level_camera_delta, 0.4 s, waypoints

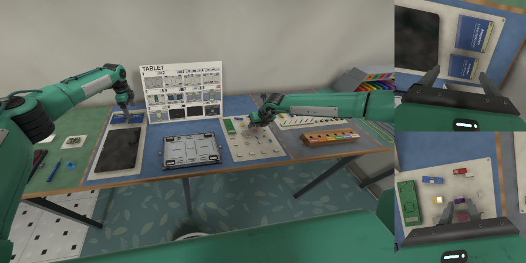R 305 565 560, -6 94 34, 99 0 17, 34. L -361 509 620, 0 100 -1, -13 1 99, 98. Base. Camera 573, 0 74 67, 100 0 0

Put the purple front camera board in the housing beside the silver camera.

R500501500500500500489 L500500500 B500500500
